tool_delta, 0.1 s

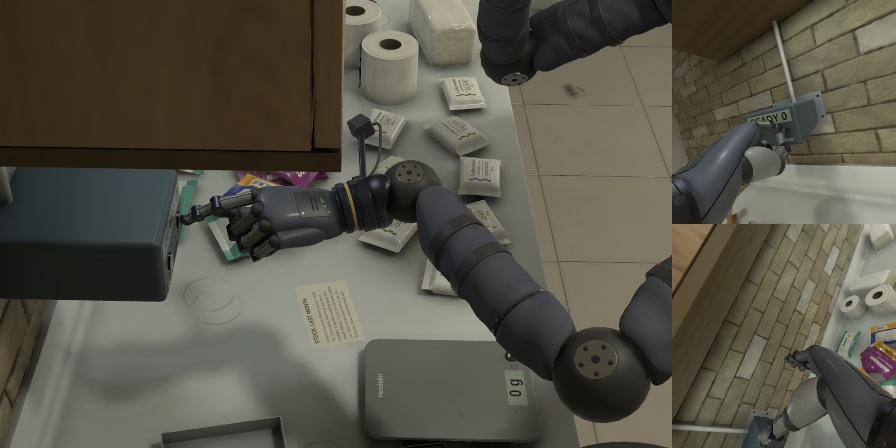R 10 559 1228, -81 1 -58, -55 29 78, 96, tips 15 -12 123, 21 106 124, 4 106 125, -13 107 122, -28 104 102. L -122 795 946, -74 66 9, 62 63 47, 0, tips 33 -78 95, 28 -108 122, 5 -41 64, -10 -37 59, -22 -38 55. Camera 1917, 0 63 77, 100 -1 0

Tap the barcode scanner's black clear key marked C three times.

R499502502500500500500 L495509493499500500500t500499500i501498499m500500500r500500500l501500500
